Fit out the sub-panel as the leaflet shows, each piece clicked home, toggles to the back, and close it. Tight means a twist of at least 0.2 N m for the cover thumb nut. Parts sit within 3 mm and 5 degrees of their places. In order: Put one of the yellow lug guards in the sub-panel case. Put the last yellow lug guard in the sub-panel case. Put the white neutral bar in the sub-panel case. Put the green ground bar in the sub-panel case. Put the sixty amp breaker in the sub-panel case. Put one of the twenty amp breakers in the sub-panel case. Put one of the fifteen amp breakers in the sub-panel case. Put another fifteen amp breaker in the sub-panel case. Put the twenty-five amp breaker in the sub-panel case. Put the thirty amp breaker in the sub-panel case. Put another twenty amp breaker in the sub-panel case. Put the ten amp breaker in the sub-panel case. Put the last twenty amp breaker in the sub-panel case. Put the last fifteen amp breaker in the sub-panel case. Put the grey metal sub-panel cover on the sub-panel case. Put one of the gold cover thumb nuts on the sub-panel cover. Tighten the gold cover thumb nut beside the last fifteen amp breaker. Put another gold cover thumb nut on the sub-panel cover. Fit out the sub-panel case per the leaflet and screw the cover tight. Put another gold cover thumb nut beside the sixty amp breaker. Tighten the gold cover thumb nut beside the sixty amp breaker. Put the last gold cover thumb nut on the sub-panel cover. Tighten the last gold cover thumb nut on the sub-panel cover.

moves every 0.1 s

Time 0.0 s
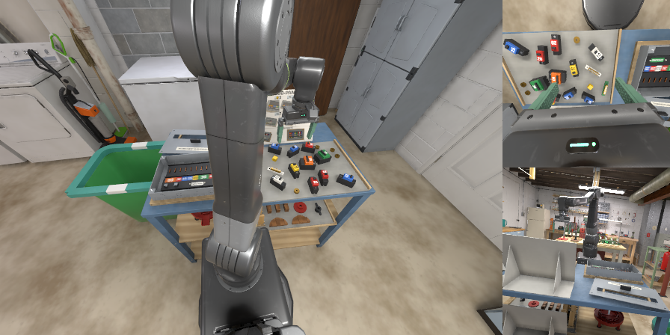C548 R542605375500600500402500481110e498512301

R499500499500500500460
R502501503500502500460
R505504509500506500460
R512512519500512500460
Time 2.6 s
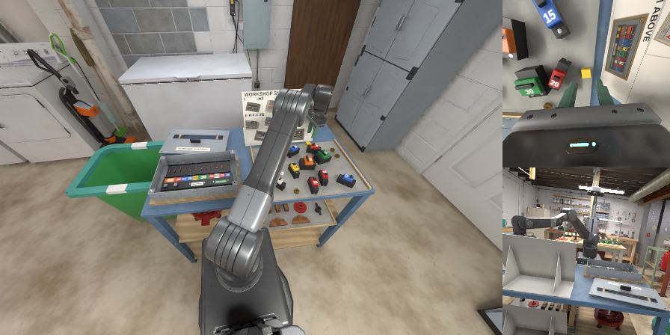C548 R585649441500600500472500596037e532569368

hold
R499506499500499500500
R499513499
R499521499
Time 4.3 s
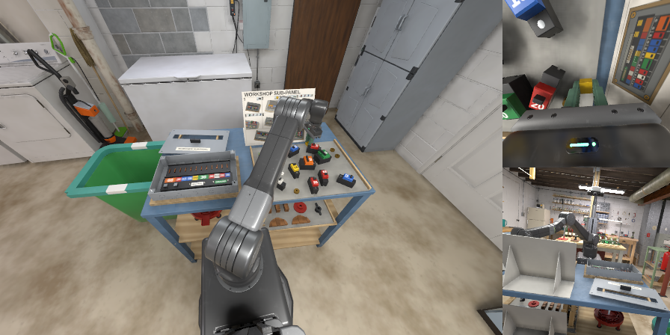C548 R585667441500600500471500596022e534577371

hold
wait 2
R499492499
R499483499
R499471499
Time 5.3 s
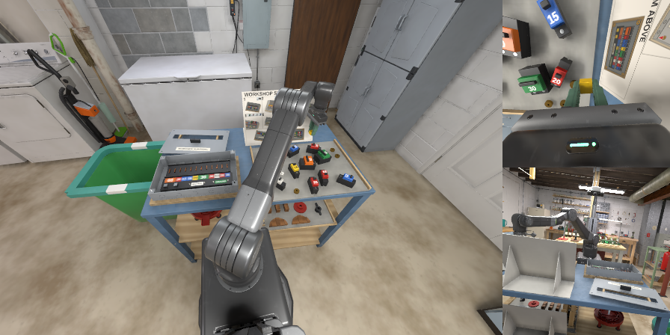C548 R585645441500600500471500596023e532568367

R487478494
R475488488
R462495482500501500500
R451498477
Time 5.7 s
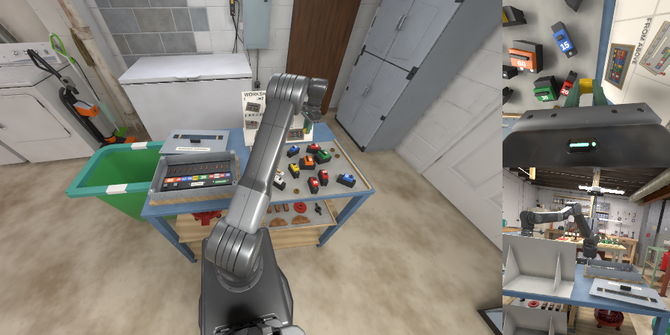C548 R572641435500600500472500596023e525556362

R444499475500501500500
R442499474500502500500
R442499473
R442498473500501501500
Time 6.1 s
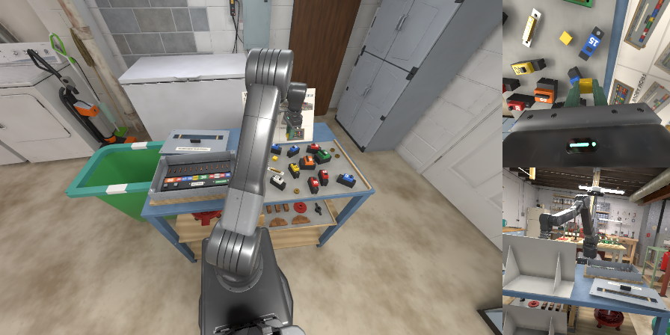C548 R547641424501600500474500597023e512540352

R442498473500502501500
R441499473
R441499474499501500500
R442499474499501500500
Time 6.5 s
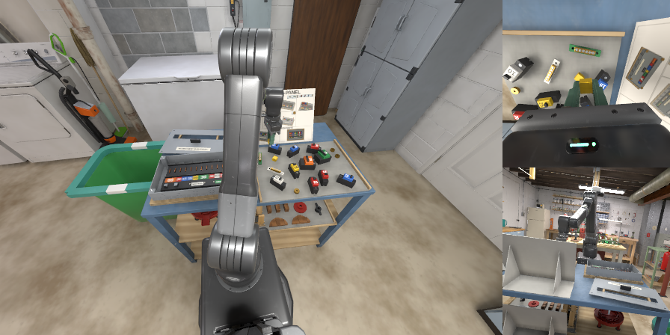C548 R522641413501600500476500597023e499529342

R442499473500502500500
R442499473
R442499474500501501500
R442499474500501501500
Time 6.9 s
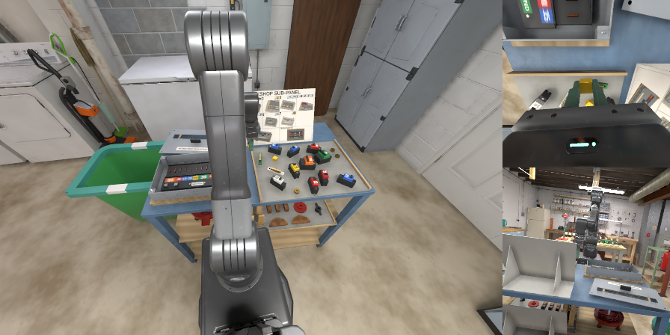C548 R496641401501600500479500598023e488523332

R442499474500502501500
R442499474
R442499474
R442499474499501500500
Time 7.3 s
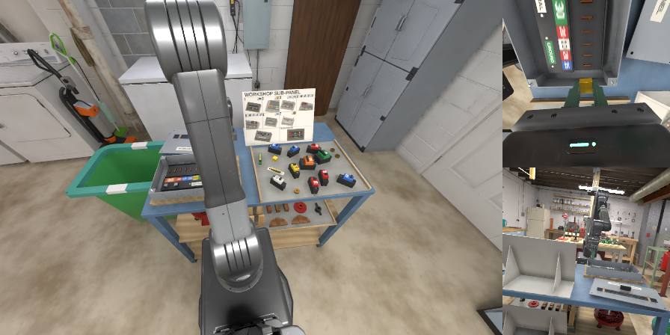C548 R471641389501600500480500598023e478519322

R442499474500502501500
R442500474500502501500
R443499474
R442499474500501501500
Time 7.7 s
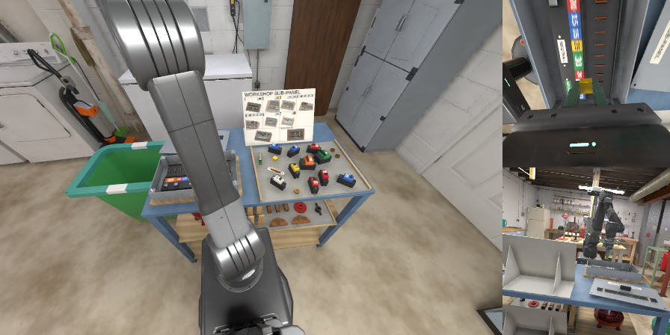C548 R446641378501600500483500598023e470518315

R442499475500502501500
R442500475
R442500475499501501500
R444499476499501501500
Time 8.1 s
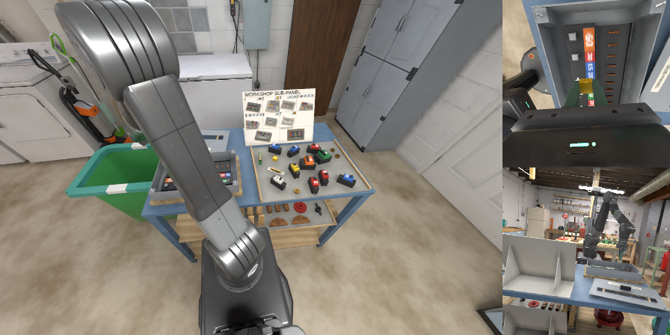C548 R420641366501600500485500599023e461519310

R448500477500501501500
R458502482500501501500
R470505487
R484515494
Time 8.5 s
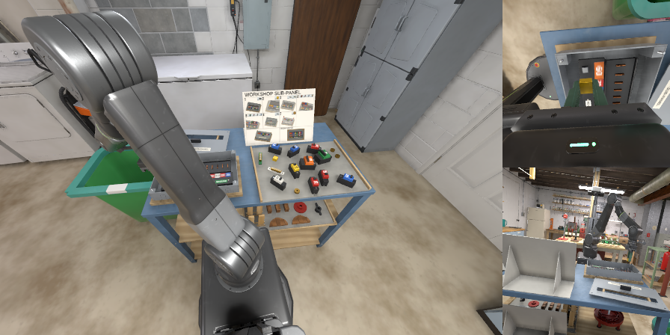C548 R404643359500600500486500599023e452522308

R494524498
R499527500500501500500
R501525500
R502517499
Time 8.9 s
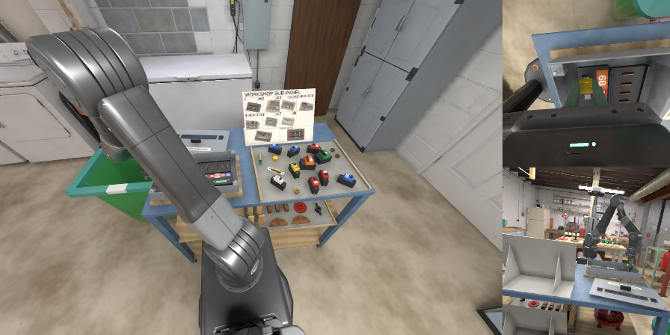C548 R403654358501600500487500599023e445526312

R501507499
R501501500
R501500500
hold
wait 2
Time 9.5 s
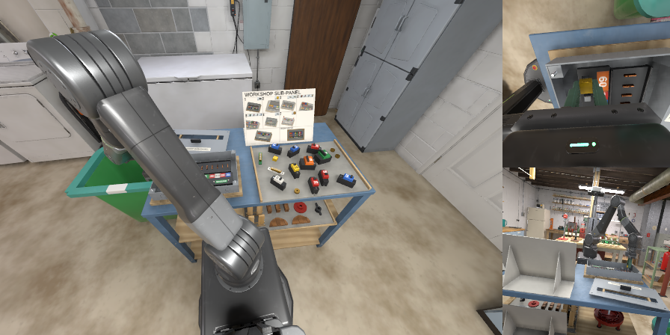C548 R403655359500600500487500599023e444527313

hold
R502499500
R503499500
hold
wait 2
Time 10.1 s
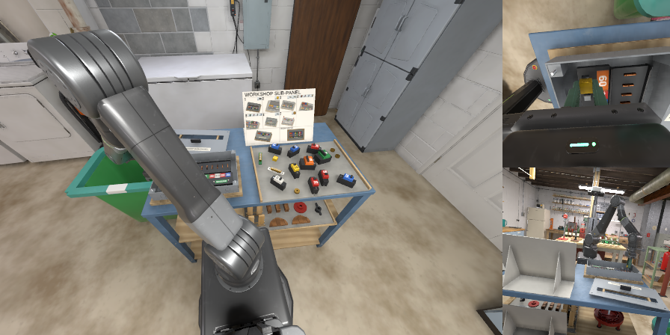C548 R404655359500600500487500599023e444527313

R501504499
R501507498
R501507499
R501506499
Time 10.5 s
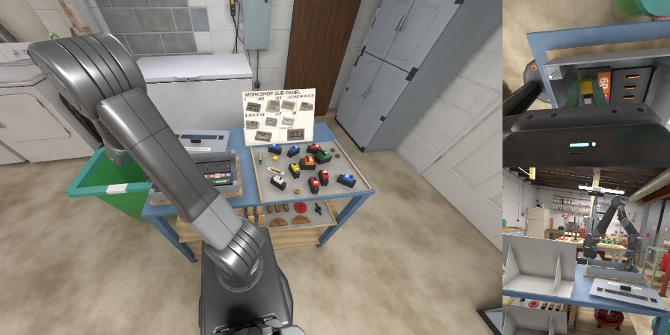C548 R404658358501600500487500599023e443528314

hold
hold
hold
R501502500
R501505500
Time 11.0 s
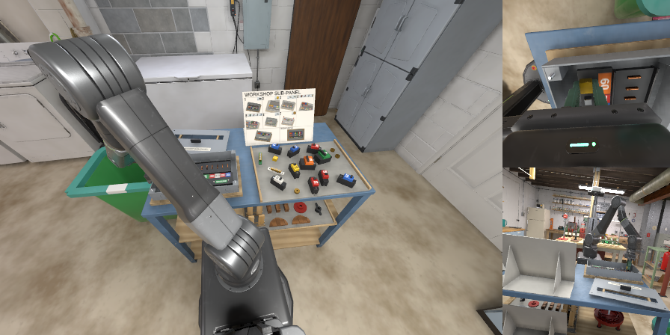C548 R404659358500600500487500599023e442529314

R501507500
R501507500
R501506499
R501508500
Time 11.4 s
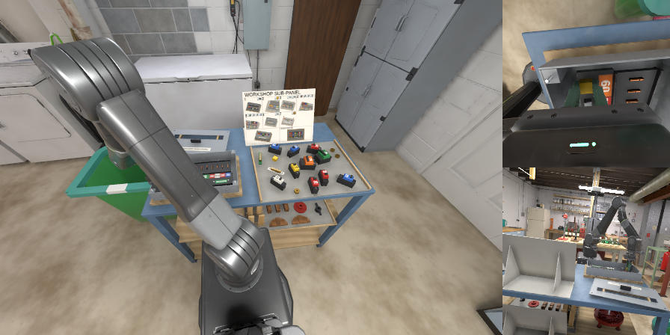C548 R403661359500600500487500599023e440530315

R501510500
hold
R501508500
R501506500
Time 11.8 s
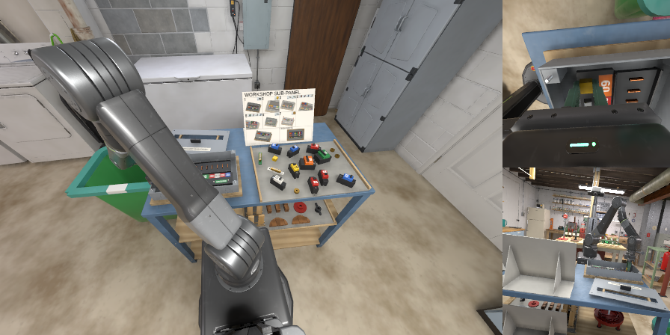C548 R403661359500600500487500599023e440530315

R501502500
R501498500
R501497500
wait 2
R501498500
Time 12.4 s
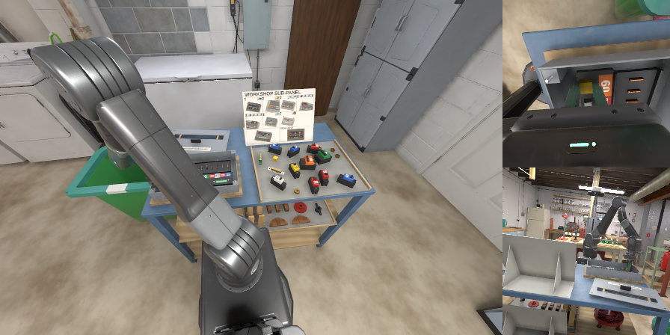C548 R404661358500600500487500599023e441530315

R501500500500499500514
hold
hold
hold
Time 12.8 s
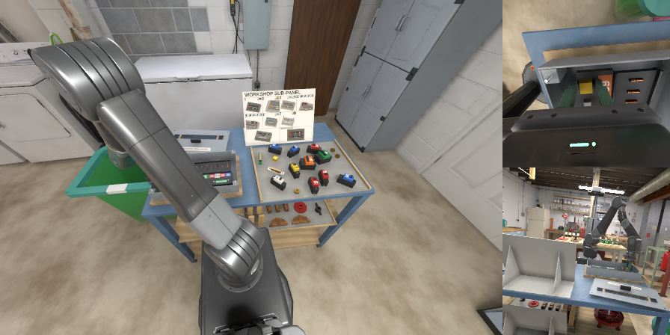C548 R404661358500600500486500599037e441530315

hold
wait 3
R501493499
R501484499
R501471499
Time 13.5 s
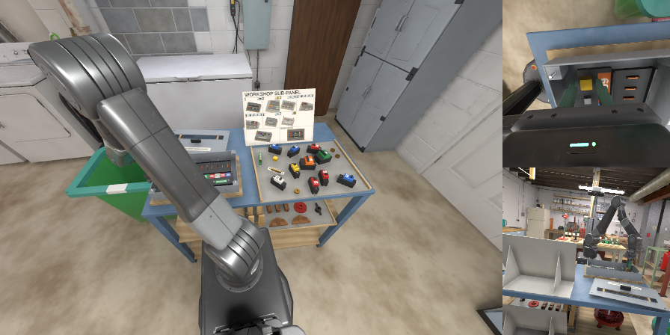C548 R404657358500600500486500599037e443528314

R502463500
R504464501500501500500
R507471502
R518483506500503500500
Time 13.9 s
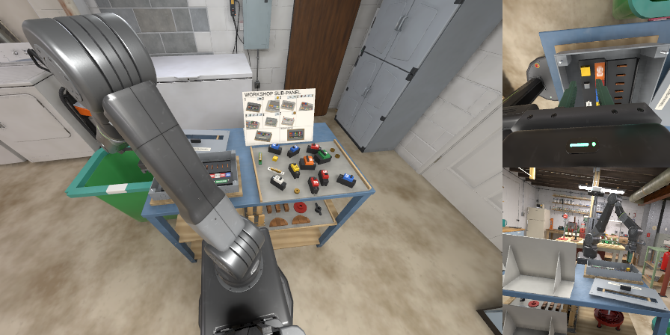C548 R406643359500600500487500599037e451522309

R531492511500505500500
R544498516500507500500
R553499520500508500500
R558500522500509500500
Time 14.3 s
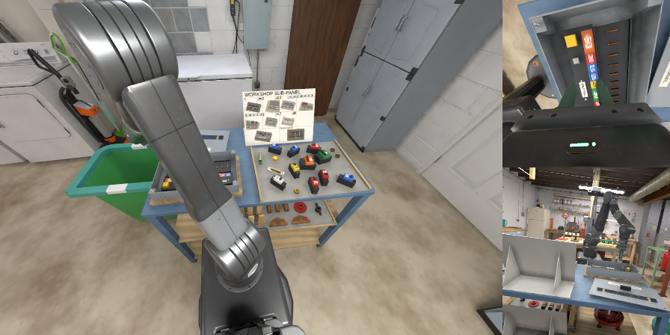C548 R426642367500600499498501600037e460519310

R560500522500509500500
R561500522501509499500
R560499522501509499500
R560499522500509499500
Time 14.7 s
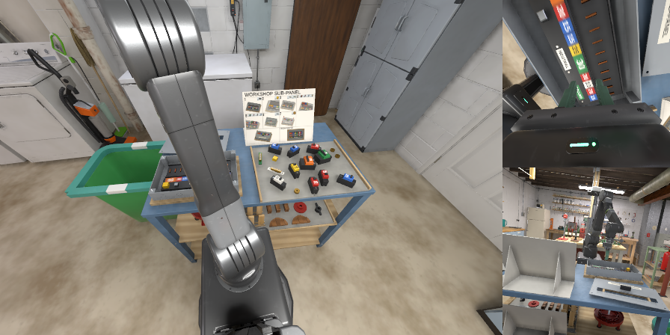C548 R452642377500600500512500599037e470518314

R560500522500509499500
R560500523500509499500
R560500523501509499500
R560500523501509499500
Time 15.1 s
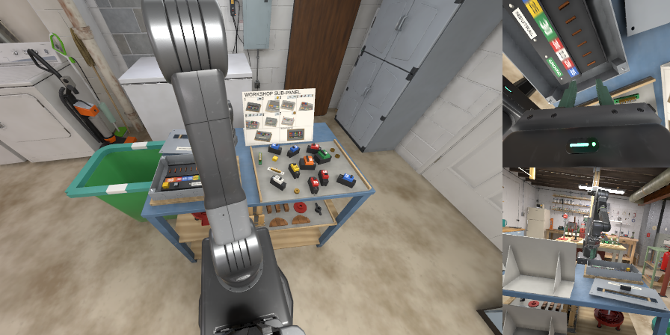C548 R478642388500600500526500597037e479519320

R560499522500509500500
R560500522500509500500
R560500523501510499500
R559500523500510499500
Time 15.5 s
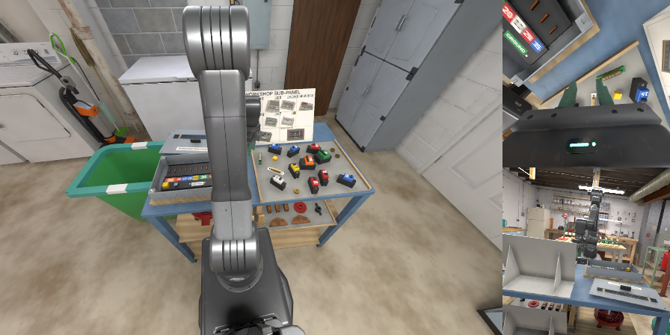C548 R504642398499600500540501592037e489521328

R559500522500509499500
R557500522500508499500
R553501520500508499500
R542508515501507499500
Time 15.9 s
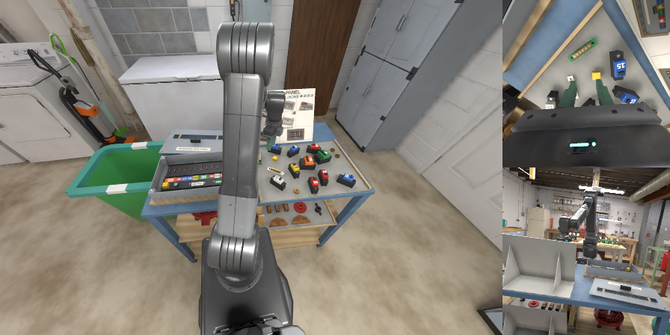C548 R527643407499600499551501586037e499527338

R529515511501504499500
R515516506500502499500
R505514502
R500508499
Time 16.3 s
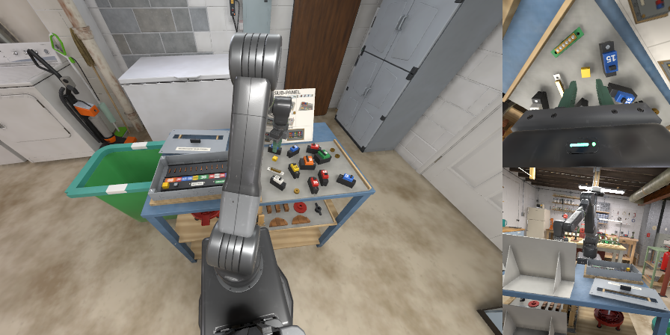C548 R533649410500600499554501584037e504532344

hold
hold
hold
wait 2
R498499499
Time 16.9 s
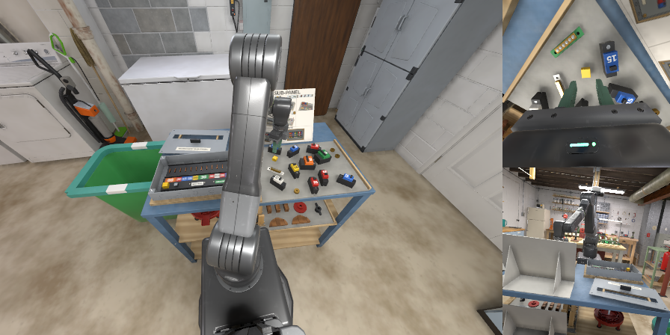C548 R533650410500600499554500584037e504532345

hold
hold
hold
R499506499
R500514498501501500500
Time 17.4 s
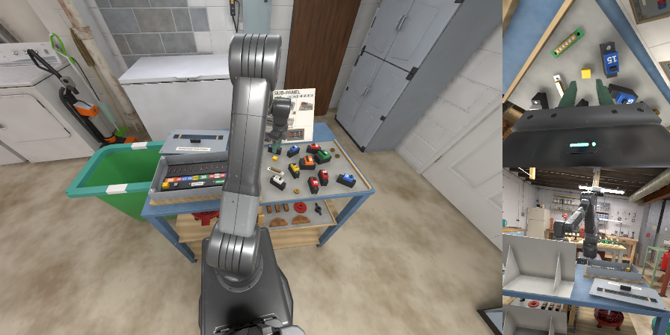C548 R533651410500600500554500584037e504532345

R500521498
R500526499500500500500
R499528499
R499526499
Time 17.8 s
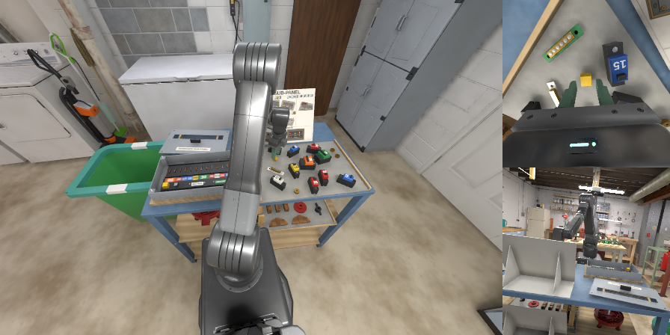C548 R533662410500600500554500584037e505537351

R499517499
R500509499
hold
hold
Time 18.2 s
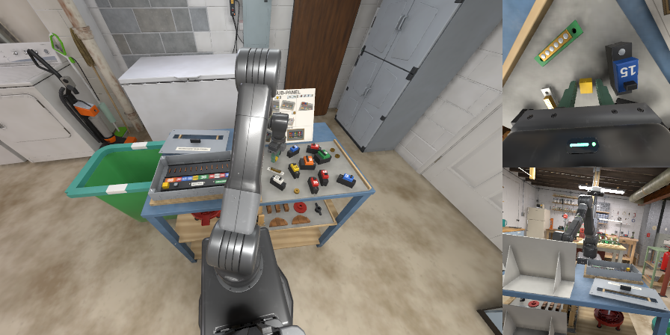C548 R533667410500600500554500584037e505540354

R499499499500500500464
hold
hold
hold
hold
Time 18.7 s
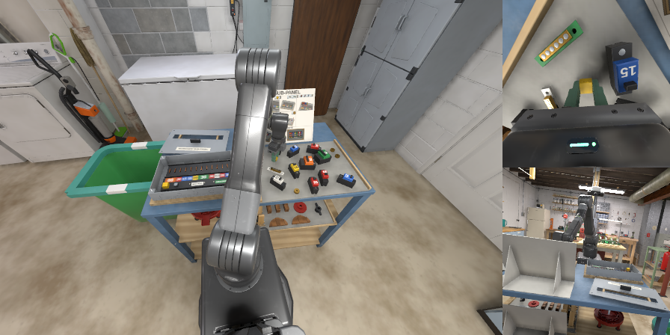C548 R533667410500600500554500584023e505540354

hold
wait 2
R499493499
R499484499
R500471499
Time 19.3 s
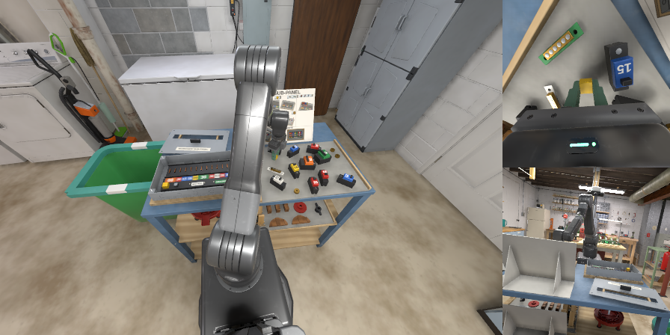C548 R533663409500600500554500584023e505538352

R500461499
R499457499
R498458499
R494467497500499500500
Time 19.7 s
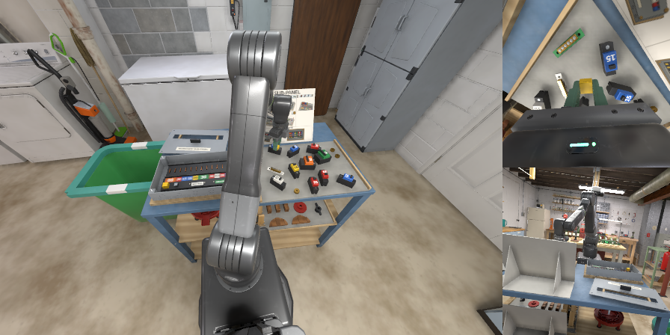C548 R533645409500600500554500584023e503531343

R487478494500498500500
R475489489500496500500
R462496483500494500500
R451499479500492500500
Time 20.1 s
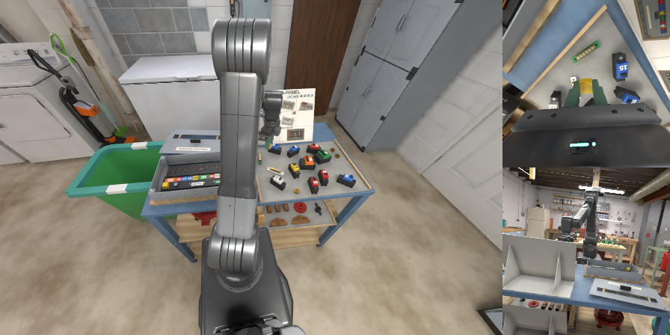C548 R520641404500600500547500588023e498526336

R444499476500490500500
R441499475500490500500
R441499475500490501500
R441500475500490501500
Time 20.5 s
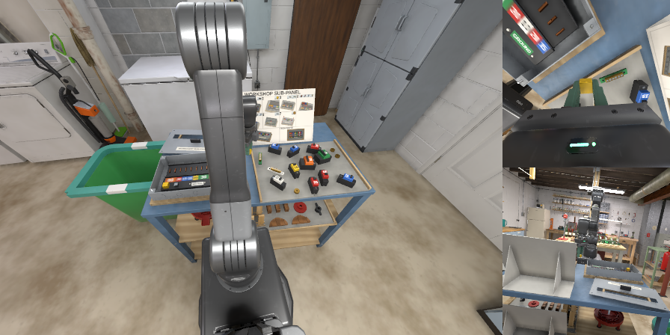C548 R494641393501600500533500594023e487520326

R441500475500490501500
R441499476500490501500
R442499476499490501500
R442499476500490501500
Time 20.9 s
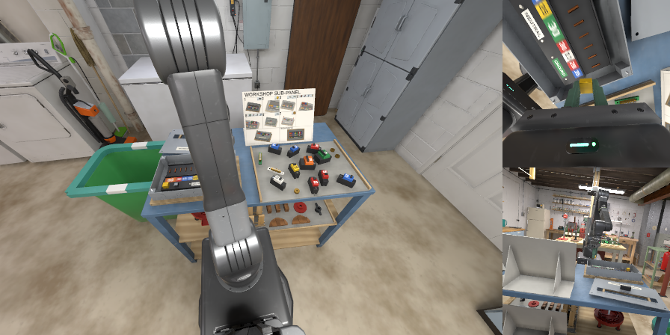C548 R469641383501600500518500598023e478518318

R441500475500490500500
R441499476500491500500
R441499476499491501500
R441500476499490501500
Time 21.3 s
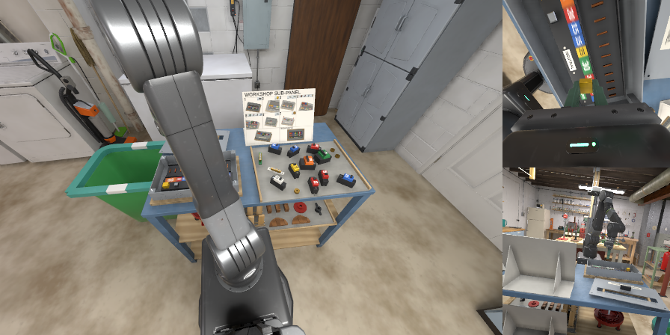C548 R443641372501600500504500600023e470517312

R442500476500490501500
R444499477500491501500
R449500479500491501500
R461503484499493501500
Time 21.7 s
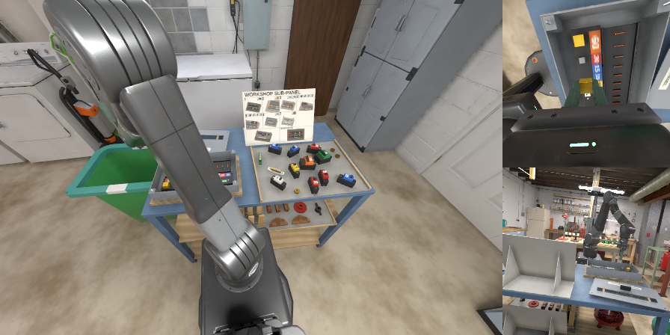C548 R420641362501600500490500599023e461518308

R473507490499496501500
R486517495500498501500
R495526498
R500527500
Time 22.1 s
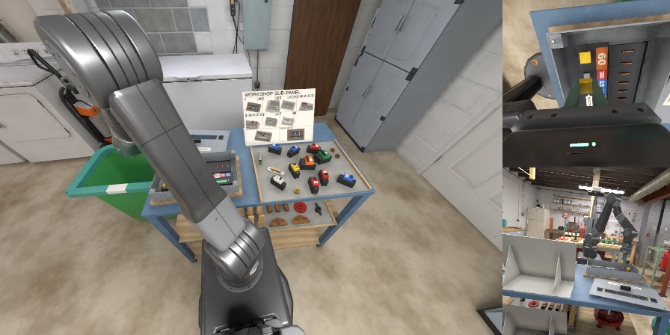C548 R414650359500600500487500599023e453522310

R501524500
R501515500
R501505500
hold
hold
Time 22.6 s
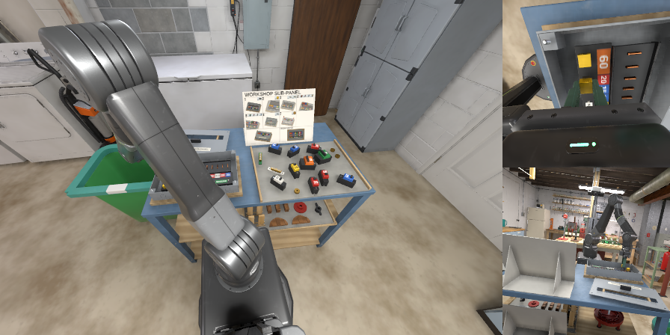C548 R414655360500600500487500599023e449524313

hold
R501500500
hold
R501501499
R501505499
R502507500
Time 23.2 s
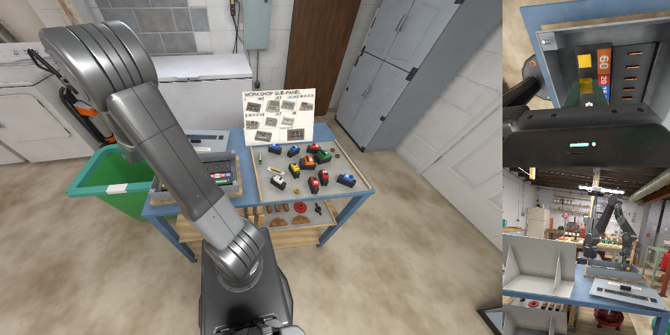C548 R414656360500600500487500599023e449525314

R502507500
R501505500
R501502499500499500500
hold
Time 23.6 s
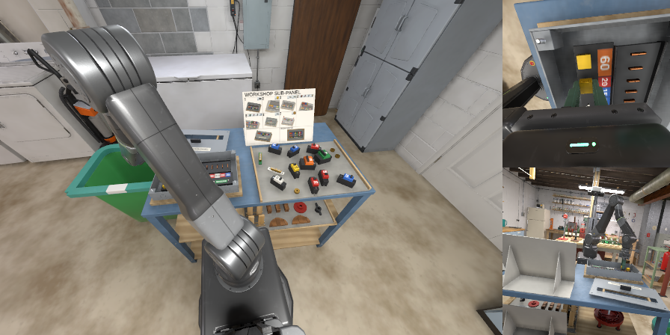C548 R415659360500600500487500599023e447526315

hold
hold
hold
R501499500
R502499500
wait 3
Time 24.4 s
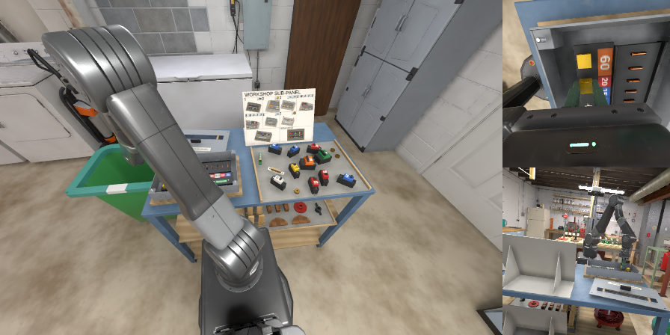C548 R415659360500600500486500599023e448526315

R501502499
R501505499
R501506500
R502507500
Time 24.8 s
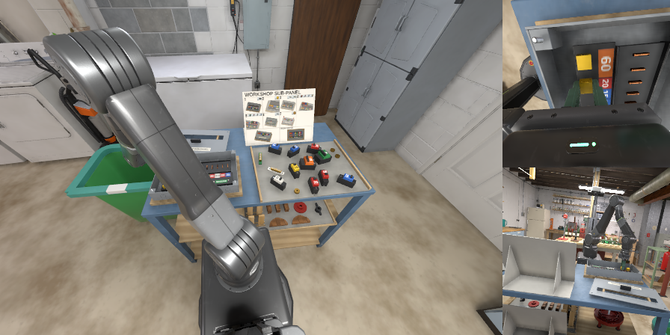C548 R415661360500600500486500599023e446527316

R501507499
R501509499
R501510499
R502510499
R502508499
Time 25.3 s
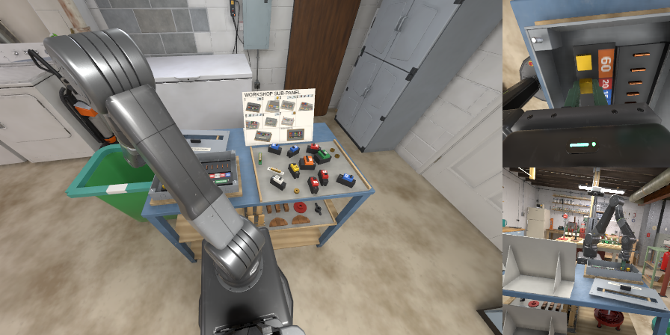C548 R414661360500600500486500599023e445527317

R502506499
R502502499
R502498499
R502497499
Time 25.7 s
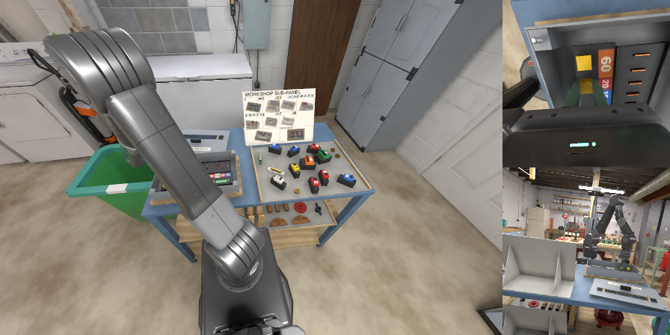C548 R415661360500600500486500599023e446527316

hold
hold
R502498499
R502500499500500500514
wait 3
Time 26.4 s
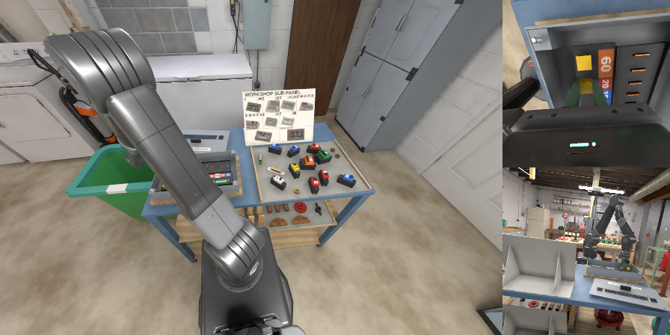C548 R415661360500600500486500599033e446527316

hold
hold
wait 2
R501492500
R501484500
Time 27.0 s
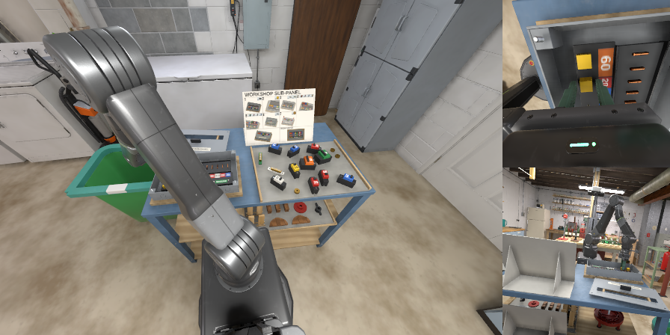C548 R415659360500600500486500599037e447526315

R501472500
R501463500
R504463500500501500500
R508471501500501500489
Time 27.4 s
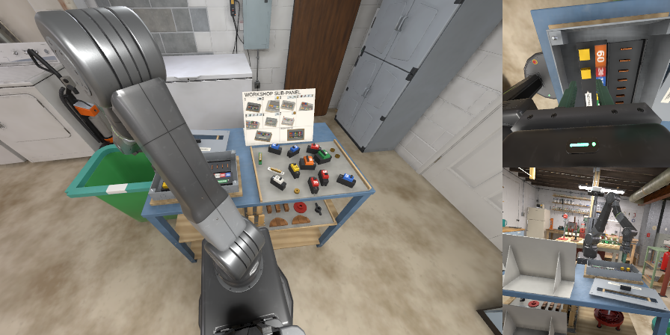C548 R416645360500600500487500599037e455521309

R519483504500503500500
R532493506500505500500
R546498510500506500500
R556499513500507500500
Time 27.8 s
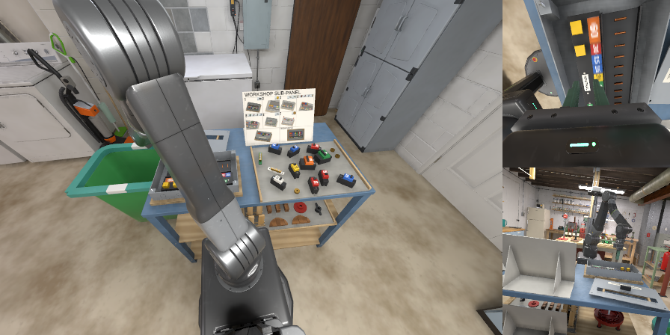C548 R432642364500600500495500600026e464518308

R561500513500509499500
R562500513500509499500
R563500513500508500500
R563500514500509500500
